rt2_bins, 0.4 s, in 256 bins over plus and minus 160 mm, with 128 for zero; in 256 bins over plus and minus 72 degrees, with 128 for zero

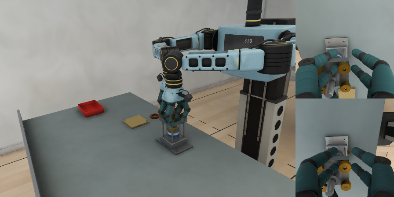R 492 -51 143, -1 0 -100, -100 4 1, 25, tips 19 -21 131, 19 21 131, -19 21 131, -19 -21 131. L 555 45 144, 1 0 -100, 100 -7 1, 26, tips 19 21 131, 19 -21 131, -19 -22 131, -19 21 131. Base. Camera 1025 622 530, -49 -79 -37, -83 55 -6

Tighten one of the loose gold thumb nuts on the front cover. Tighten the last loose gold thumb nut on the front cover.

0 121 130 128 128 128 72 229 128 132 126 128 122 126 128 122 127 128 134 126 136 127 128 128 128 68 219 128 125 127 128 132 127 128 132 127 128 124 127 128 128 128
